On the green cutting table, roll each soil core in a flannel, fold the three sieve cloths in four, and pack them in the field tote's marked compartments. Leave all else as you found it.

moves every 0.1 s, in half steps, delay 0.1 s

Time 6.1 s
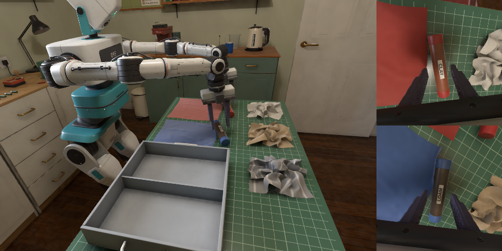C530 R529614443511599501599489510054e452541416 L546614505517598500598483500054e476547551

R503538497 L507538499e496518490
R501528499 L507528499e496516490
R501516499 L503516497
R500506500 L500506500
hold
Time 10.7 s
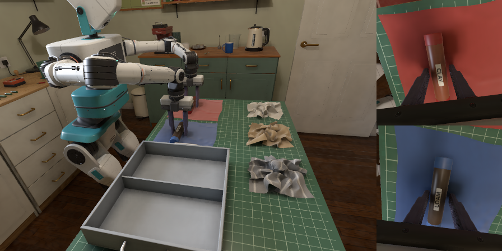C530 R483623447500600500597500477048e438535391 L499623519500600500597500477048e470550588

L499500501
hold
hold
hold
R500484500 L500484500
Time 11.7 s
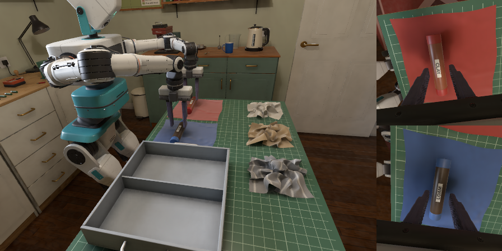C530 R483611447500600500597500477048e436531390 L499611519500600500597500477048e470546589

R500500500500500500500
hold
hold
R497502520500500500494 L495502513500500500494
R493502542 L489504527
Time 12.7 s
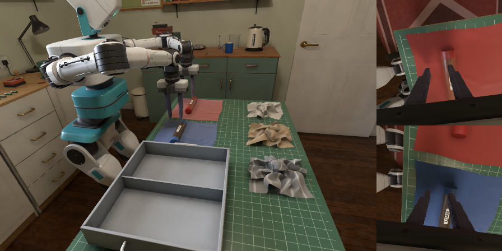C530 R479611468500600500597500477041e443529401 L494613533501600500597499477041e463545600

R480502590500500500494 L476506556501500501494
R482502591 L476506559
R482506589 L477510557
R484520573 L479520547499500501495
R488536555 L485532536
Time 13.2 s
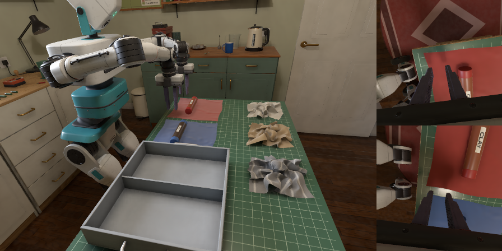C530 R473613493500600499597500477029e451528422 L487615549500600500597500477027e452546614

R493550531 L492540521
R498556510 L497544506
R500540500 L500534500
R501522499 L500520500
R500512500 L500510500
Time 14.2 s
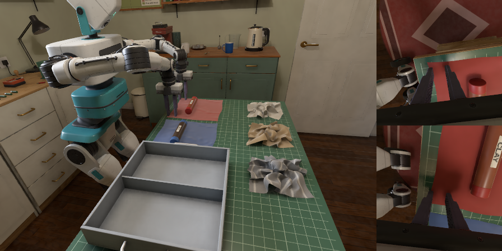C530 R472626498500600500597500477029e454536429 L485626553500600500597500477027e448550617

hold
hold
L500502500
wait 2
R504504499500500500497 L504502499500500500497
R507504499 L506502497500500500508
R510504499 L509502497
R511504498500500500508 L511502498
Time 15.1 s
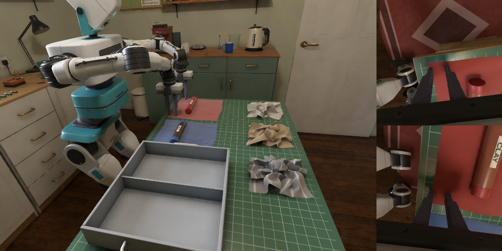C530 R472626498500600500597500477027e454536429 L486626553500600500597500477027e448550617

R510504496500500500497 L511502498
R510504496 L509502497500500500497
hold
hold
L500502500500500500497
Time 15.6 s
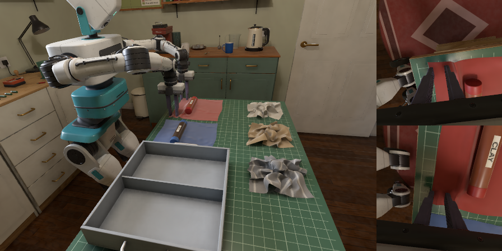C530 R474626498500600500597500477025e454537429 L488626552500600500597500477022e449550616

R501504499500500500497
L500502500500500500497
R501504499500500500497
L501502501500500500497
R501504499500500500497
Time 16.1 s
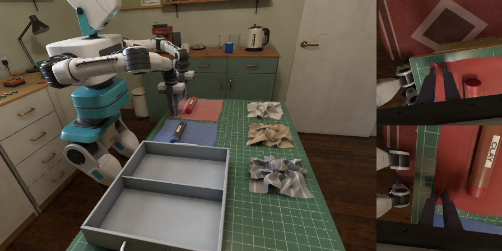C530 R474626498500600500597500477016e454536429 L488626552500600500597500477017e449550616

L500502500500500500497
R501504499500500500497
L500502500500500500497
R500504497500500500497
L500504500501500501497
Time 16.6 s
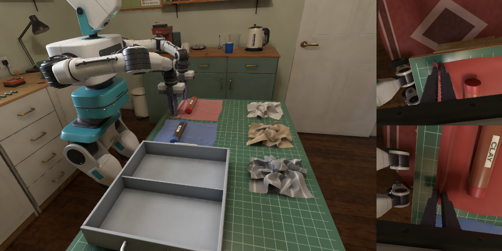C530 R474626498500600500597500477011e454537429 L488625552500600500597500477007e449550616

R500504497500500500497
hold
L499504501500500500500
R501502499 L501502501500500500497
R503496497 L501494501
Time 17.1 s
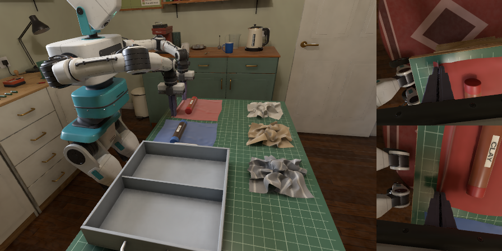C530 R474625498500600501597500477002e454536429 L488625552500600500597500477002e449550616

R506486497499500501505 L503486500
R509476497 L507476499500500500505e503484500
R511470498e497480500 L510472499
R514470495 L513470496
R517472495 L516472496
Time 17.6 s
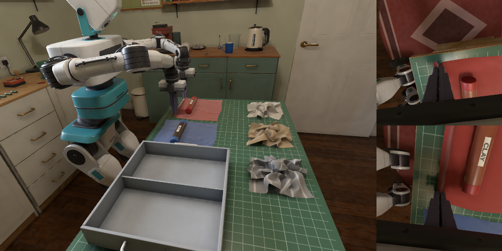C530 R476621497500600500597500477002e454534428 L489621552500600500597500477002e450547616

R520476495 L519474496
R523476495 L523476495501500501500
R524480494500500503500 L524480494
R526484492501500504500 L526484492501500504500
R527486494501500504500 L528486495503500506500
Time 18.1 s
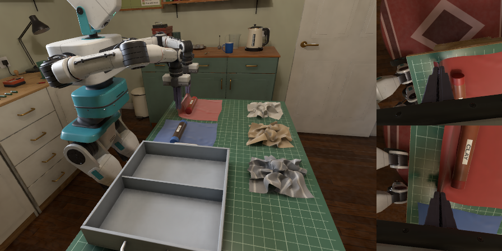C530 R482614496499600500597501477002e453532429 L495614550499600500597501477002e453545612

R527490494501500504500 L530490494501500504500
R529496492501500507500 L529494492503500506500
R530500491503500509500 L529498492501500507500
R531504492503500509500 L530504494503500509500
R527506494501500507500 L530508494503500509500
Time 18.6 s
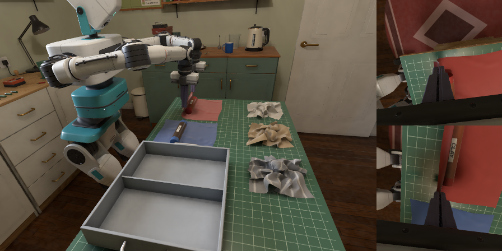C530 R490612494492600502597508477002e454534431 L503611548492600502597508477002e460544605

R527510494503500509500 L529512492503500509500
R527514494501500510500 L527514494503500509500
R526518495501500510500 L526516495503500509500
R523516495501500507500 L523518495504500507500
R519514493501500504500 L517514495503500506500
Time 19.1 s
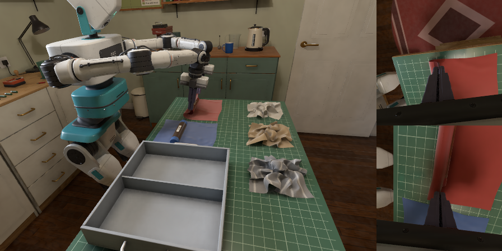C530 R497615492483598504596518477002e455540438 L510615547483598504596518477002e466546595

R513510496500500503500 L511508498
L506504500
R503500500
hold
hold
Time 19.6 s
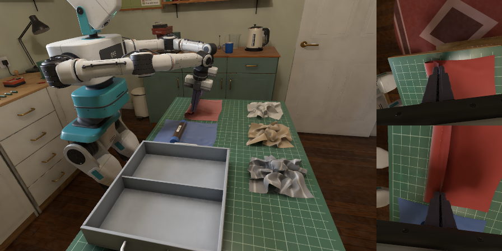C530 R500617492480598504595521477002e455543443 L513617546480598505595520478002e469547591

hold
R504500499500500500530 L504500499501500501530
R509500497 L511500498
R513500496 L514500498500500500500
R514498495 L513500496
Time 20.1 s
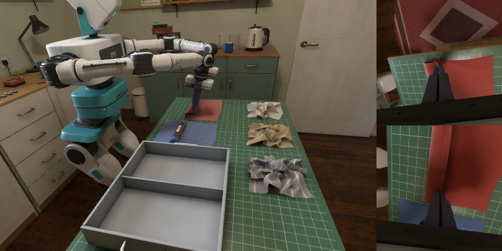C530 R501617492480598504595520477002e455543444 L514617546480598505595521478002e469547589

R511498498 L511498498
R507498499 L510498496
R504500499 L506498497
hold
hold
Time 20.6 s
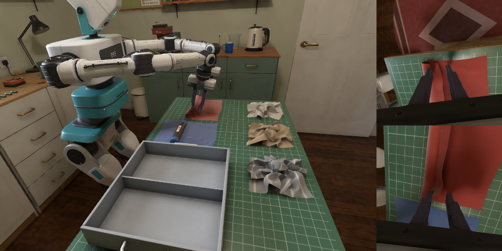C530 R504616491480598504595521477032e455544447 L517616545480598505595521478032e470547587

hold
R503478500500500500496 L504480502500504497540
R504460496 L507460499503508494540
R496456484500500497500 L503458494506512486540
R485466470 L498470489509518480540
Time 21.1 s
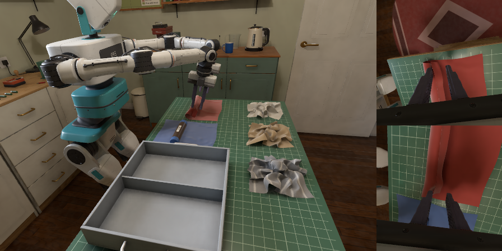C530 R505612490480598504595520477032e455542447 L518612545482598506595519475032e470545587

R477478461500500494500 L495480489509522478540
R472490458500500494500 L492490488509524478540
R469494455499500496500 L489496488511524479530e491486517
R470494454499500496500 L488498487512522478500e493484513
R470494454499500496500 L488496484511522476500
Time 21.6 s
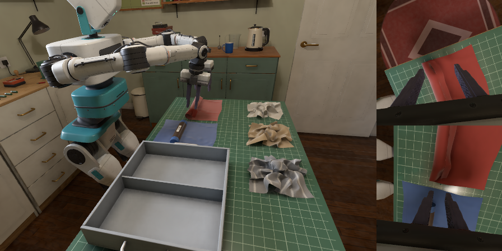C530 R498606479486599503596514477028e454535426 L516607542508598518589501455078e468541591

R470496457499500496500 L488496484509524478500
R470496457497500494500 L489496486511524479500
R469496455497500494500 L489494486511522479500
R469494455499500496500e472482447 L488494484509522478500
R472494455499500496500 L488496484509524478500
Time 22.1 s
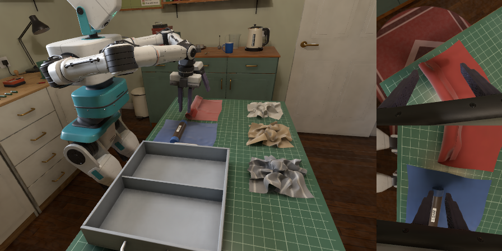C530 R490605467492600502597508477028e448531409 L513606538531592523577489437100e467539593

R470496457499500496500 L488496484511524476500
R470496454497500494500 L489496483512522478500
R470496457497500494500 L491498481512522478500
R470496457499500496500 L489500483511524479500
R470498459499500496500 L491502484509524478500
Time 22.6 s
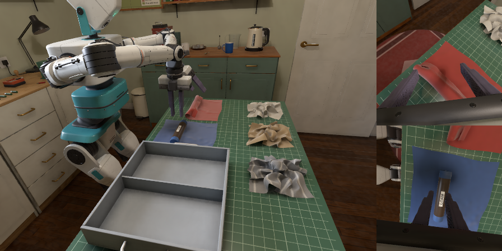C530 R481604454499600500597502477028e439528395 L510605532558579521555481419100e467538592

R471502464 L493502484511522476500
R473504468 L493502484511522476500
R474504470 L495502486509524478500
R473504471 L495502486511524479500e505500490
R472506474 L495504486512522478500
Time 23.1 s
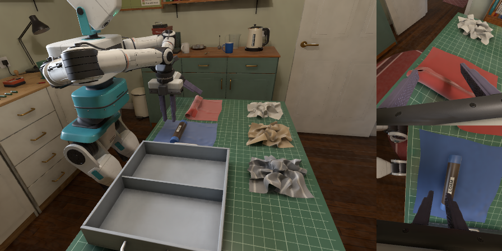C530 R473604444500600500597500477028e430528384 L508605528578562512531480407100e469540590

R474506472 L496504484511522476500
R473506471 L496506484509524478500
R471506472e470500476 L495506486509524478500
R471506472e468498478 L493508484511522476500
R474506472 L495508483511522476500e506528492
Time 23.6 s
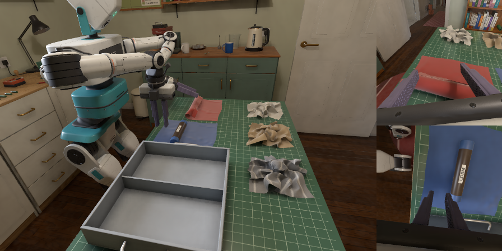C530 R466606436500600500597500477028e422529377 L506607524591542499505486401100e470543587

R474508472 L495506483511524476500
R472506474 L493506484509524478500e492538515
R472506474 L492506483509522478500e491544520
R478506480 L495506489508518482500e491532514
R485504484 L495504491506514486500e495516510
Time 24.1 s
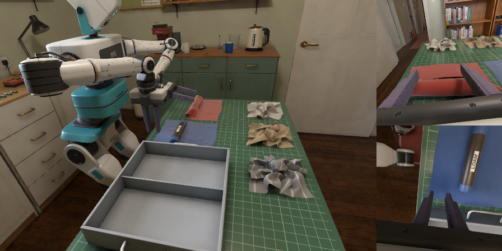C530 R458608429500600500597500477028e412531371 L504609519596523481482497402100e470552588

R492500491 Le497508506
R497500497
L501500499
hold
hold
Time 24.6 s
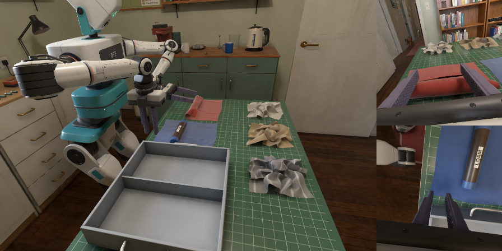C530 R457608427500600500597500477028e410532370 L504609519596519478477500403100e469554589

hold
L501502499e498504504
L504508499e496512507
L507514499e493520510
L507516499e493520510
L507514499e494516508
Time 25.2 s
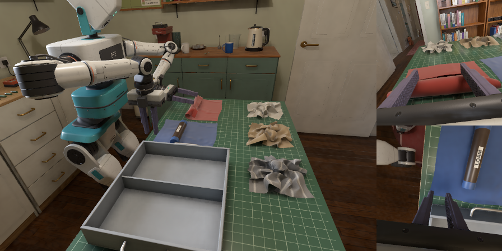C530 R457608428500600500597500477028e410532370 L505611518596519478477500403100e468557590

L503512500e494514508
L500508500e494512511
L500504500e491516508
hold
hold
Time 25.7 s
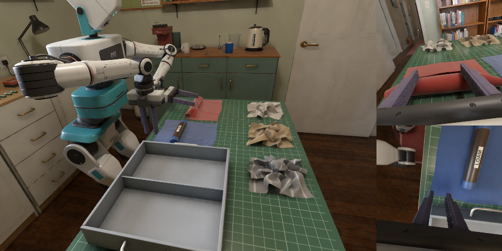C530 R457608428500600500597500477028e410532370 L506613518596519478477500403100e466561592

L501502499e497504506
L504502499e493510510
L510502499e493508510
L516504496e494506508
L521504494e495504510
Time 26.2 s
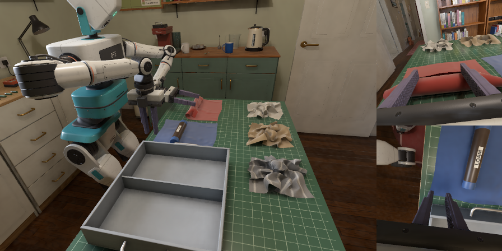C530 R457608428500600500597500477028e410532370 L507614518596519478477500403100e465563594

L524504494e495504510
L527506494500500500497e494510508
L530506494500500500490e497506503
L530504494499500501490
L529506492499500501490
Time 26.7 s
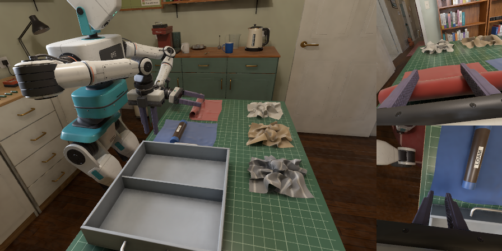C530 R457608428500600500597500477028e410532370 L515614516596518478477500403100e464565595

L529506492500500500505
L529506492
L530506491499502501500
L530506491
L527506494
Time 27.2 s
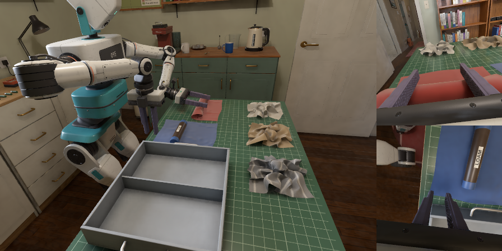C530 R457608428500600500597500477028e410532370 L523615514596518477477500403099e465564593

L526506495
hold
L504506499
hold
hold
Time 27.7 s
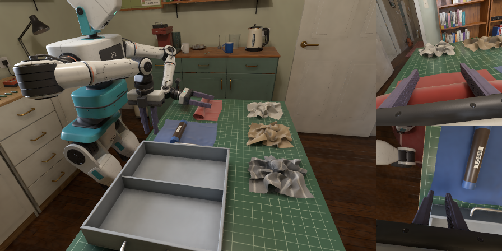C530 R457608428500600500597500477028e410532370 L528615513596519477477500403099e466563592

L506506500
L514506498
L526506495
L531508492
L534508493
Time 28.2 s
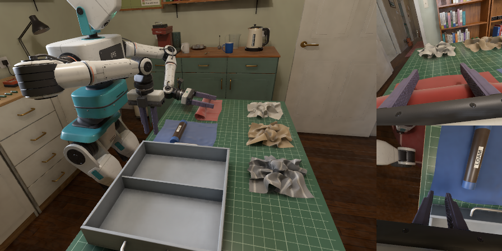C530 R457608428500600500597500477028e410532370 L532615512596519477477500403099e466563591

L534508493e509494483
L534506493e509494483
L534508493
L533506491
L533506491
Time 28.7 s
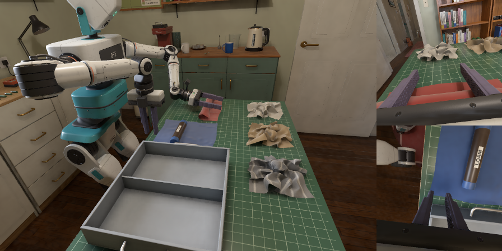C530 R457608428500600500597500477028e410532370 L541616510596519477477500403099e468562587

L530506494
L526504495
L520504495
L516504496
hold
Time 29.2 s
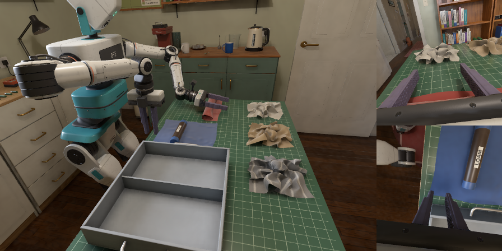C530 R457608428500600500597500477028e410532370 L549617508595519477477500403099e469563584

hold
hold
L497496500
L490492501
L477484505
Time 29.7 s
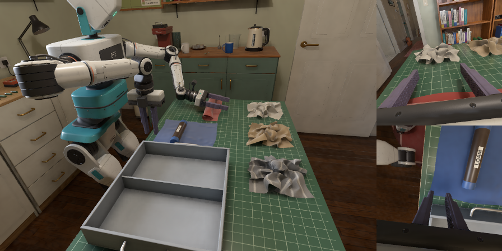C530 R457608428500600500597500477028e410532370 L549617508595520477477500403100e469563584

L462480509
L447480514
L437484515e492488524
L437488515e492492521
L443490515
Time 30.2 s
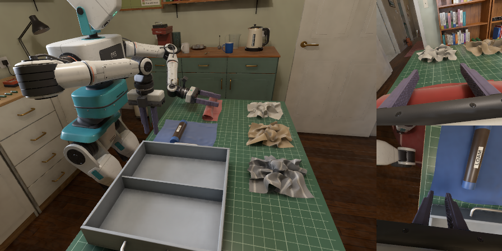C530 R457608428500600500597500477028e410532370 L535612511595519477476500403100e467561590

L460500510
L480508505
L493510501
L499506499
L506502497
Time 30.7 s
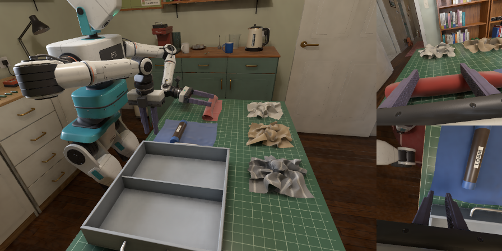C530 R457608428500600500597500477028e410532370 L528613513595519477477500403100e466562593

L513502496
L520502495
L527504494
L534504493
L538504491
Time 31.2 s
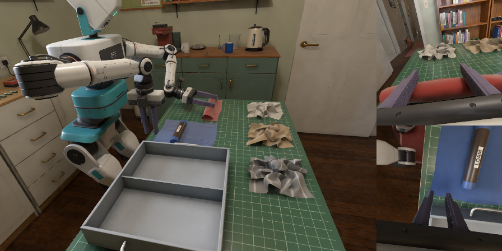C530 R457608428500600500597500477028e410532370 L532614512596519477477500403100e467562591

L540502490
L541504489
L543504490e511492479
L543504490e509494480
L543504490e506500483
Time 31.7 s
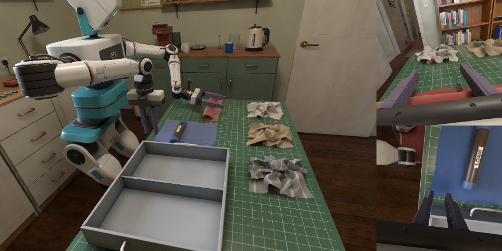C530 R457608428500600500597500477028e410532370 L545615509596519477477500403100e469561587

L540506490e508502479
L543504490
L543502490
L541504491
L538506491
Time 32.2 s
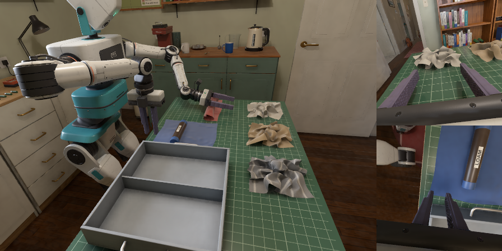C530 R457608428500600500597500477028e410532370 L557616506596519477477500403100e471562581

L536506491
L533504491
L530502494
L526502492
L520502495
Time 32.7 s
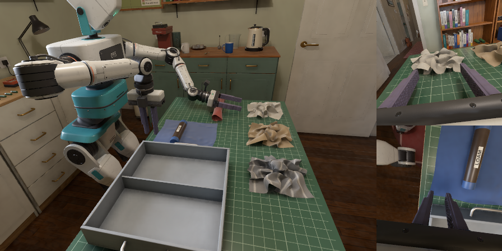C530 R457608428500600500597500477028e410532370 L566617504595519477477500403100e472563575

L513502496
L506502497
hold
hold
hold
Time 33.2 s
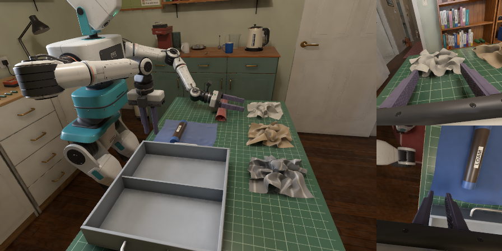C530 R457608428500600500597500477028e410532370 L569618503595519477477500403100e472564573

hold
hold
hold
hold
hold
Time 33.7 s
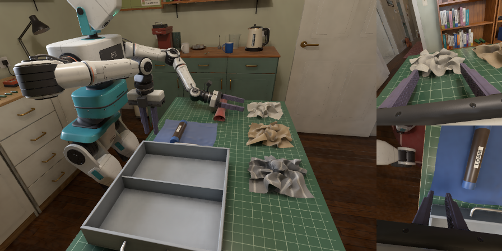C530 R457608428500600500597500477028e410532370 L569618503595519477477500403100e472564573

hold
hold
hold
R500502500 L494490503500500500495
R500504500 L487478504
R499506499 L480466502
